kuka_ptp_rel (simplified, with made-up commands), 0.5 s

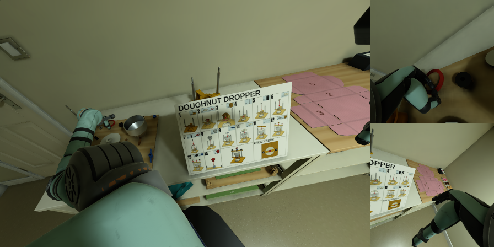R joints 143 48 -86 112 -113 99 -117, 406 10 371, 0 0 -100, 100 0 0, 81, tips 13 -10 103, 18 89 104, 3 90 105. L joints -35 36 67 88 58 -77 54, 18 787 26, 1 5 -100, -4 -100 -5, 0, tips 15 -29 90, 16 -45 92, 5 -37 54. Torso joints 209. Base. Head 52 41. Camera 128 69 531, 34 59 -73, 78 -61 -13

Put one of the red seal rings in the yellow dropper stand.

L: PTP_REL {A1 -2.21, A2 3.32, A3 0.98, A4 9.65, A5 7.84, A6 -9.03, A7 5.46}
